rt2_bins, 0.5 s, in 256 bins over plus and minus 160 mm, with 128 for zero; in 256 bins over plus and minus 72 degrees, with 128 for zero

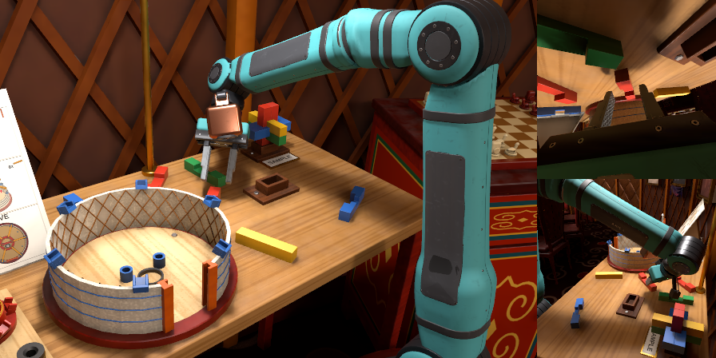R 604 -13 50, -30 60 -74, -90 -44 0, 42. Camera -9 819 611, 44 -76 -48, -84 -53 7

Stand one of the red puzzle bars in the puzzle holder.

0 126 136 112 128 128 128 157
